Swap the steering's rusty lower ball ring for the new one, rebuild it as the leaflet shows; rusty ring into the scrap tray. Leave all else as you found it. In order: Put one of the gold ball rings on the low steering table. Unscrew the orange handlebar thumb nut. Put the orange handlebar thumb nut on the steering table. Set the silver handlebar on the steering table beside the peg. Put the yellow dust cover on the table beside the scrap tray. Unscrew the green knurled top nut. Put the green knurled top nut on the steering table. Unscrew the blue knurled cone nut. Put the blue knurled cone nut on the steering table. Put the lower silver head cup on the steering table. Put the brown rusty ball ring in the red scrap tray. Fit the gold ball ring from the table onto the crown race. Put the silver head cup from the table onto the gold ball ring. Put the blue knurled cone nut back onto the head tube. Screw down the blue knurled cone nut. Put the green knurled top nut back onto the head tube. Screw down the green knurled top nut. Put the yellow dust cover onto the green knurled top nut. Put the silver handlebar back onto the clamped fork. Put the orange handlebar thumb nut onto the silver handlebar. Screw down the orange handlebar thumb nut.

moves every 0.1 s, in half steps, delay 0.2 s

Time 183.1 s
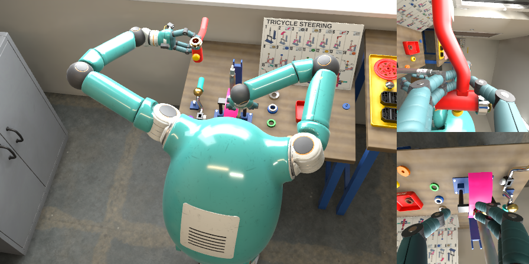C558 R521877509506591540401500516045t500468645i512530646m488531647e590806497 L479815543599500484500400500019t500518645i512482645m488483645e381795492

R554520552486496500500
R552528573482494502500e539508476
R549532583480494501500e529510483
R549534588480494501500e512516494
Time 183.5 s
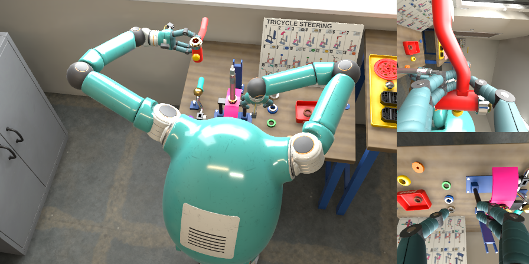C558 R534878514505594533401501514051t500465645i512534647m488533647e604806490 L479815543599500484500400500019t500518645i512482645m488483645e381795492

R547534589482492502500e499518502
R549536588482492502500e489524509
R549534588482492502500e480534515
R545534585482492502500e469538520
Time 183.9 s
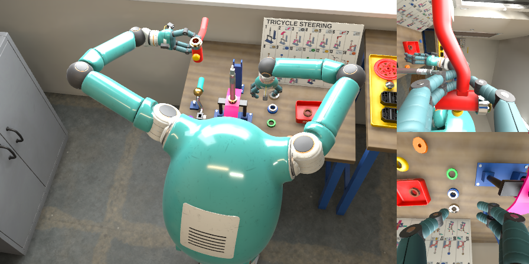C558 R545886533503598518400501509052t500465645i512534646m488533647e607809488 L479815543599500484500400500019t500518645i512482645m488483645e381795493

R541534575484494501500e460534523
R533542557488496499500
R522556538493496500500
R512568521
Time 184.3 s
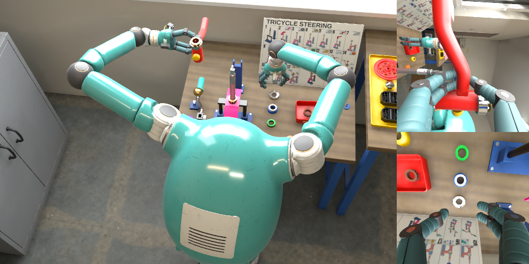C558 R554894551500600504400500504052t500465645i512534646m488533647e601817492 L479815543599500484500400500019t500518645i512482645m488483645e381795492

R506564509
R502554501501500498500
R500530500
R502510501
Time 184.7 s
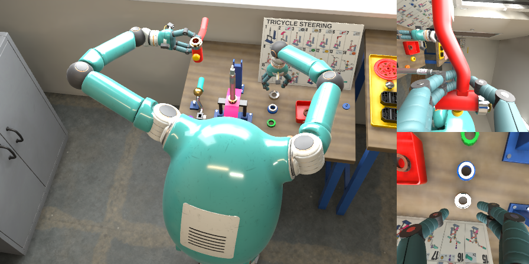C558 R558907556499600500400499502052t500465645i512534646m488533647e594827494 L479815543599500484500400500019t500518645i512482645m488483645e381795492

R500500500
hold
hold
hold
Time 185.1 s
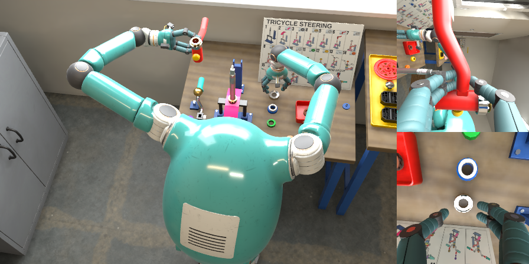C558 R558911556500600500400500502052t500465645i512534646m488533647e593829494 L479815543599500484500400500019t500518645i512482645m488483645e381795492

hold
R500516500
R497534500
R497538500
R500534500
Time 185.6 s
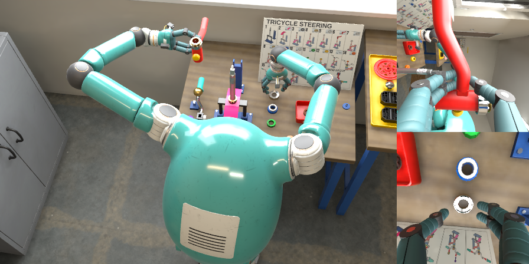C558 R558914556500600500400500502052t500465645i512534646m488533647e593830494 L479815543599500484500400500019t500518645i512482645m488483645e381795492

R501528498e489510502
R501522498t500504500i500496500m500495500
R500512500t500505500i500495500
R498506499500502500500t500505500m500494500
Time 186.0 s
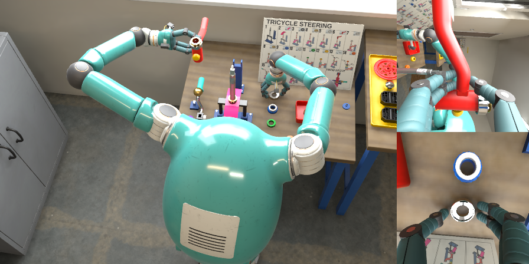C558 R557921557500600500400500502051t500465645i512534646m488533647e590834495 L479815543599500484500400500019t500518645i512482645m488483645e381795492

Rt500505500i500495500m500495500
R500502500500498500500t500505500i500495500
Rt500502500i500499500m500498500
Rt500505498i500497499m500495498
